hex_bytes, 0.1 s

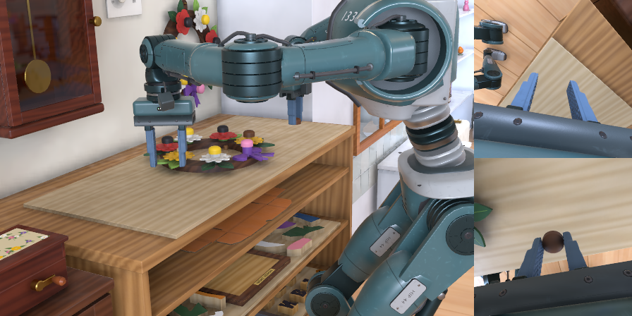R 154 418 1806, 0 100 0, 51 0 86, 31. L -146 346 1185, 0 100 0, -100 0 6, 46. Base. Camera 492, -1 28 96, 100 4 0

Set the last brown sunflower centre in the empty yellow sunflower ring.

8786F77AD800800800FFF80080080080080080095C800800800
